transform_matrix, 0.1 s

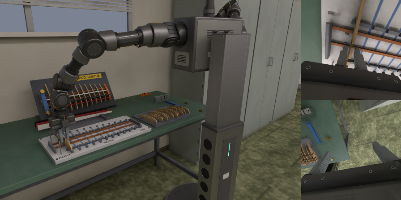R 493 -386 1139, 0 0 -100, 13 -99 0, 110. L 192 778 873, -1 0 -100, 15 -99 0, 18. Base. Camera -877 933 1383, 82 -50 -29, -52 -85 0
right matrix: 0.991 0.130 0.000 0.493 0.130 -0.991 -0.003 -0.386 -0.001 0.003 -1.000 1.139; gripper: 0.110
left matrix: 0.988 0.154 -0.008 0.192 0.155 -0.988 0.003 0.778 -0.008 -0.004 -1.000 0.873; gripper: 0.018
base: 0.000 0.000 0.000

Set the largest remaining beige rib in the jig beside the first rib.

right matrix: 0.991 0.130 0.000 0.492 0.130 -0.991 -0.002 -0.386 0.000 0.002 -1.000 1.139
left matrix: 0.988 0.155 -0.009 0.192 0.155 -0.988 0.003 0.778 -0.008 -0.005 -1.000 0.884
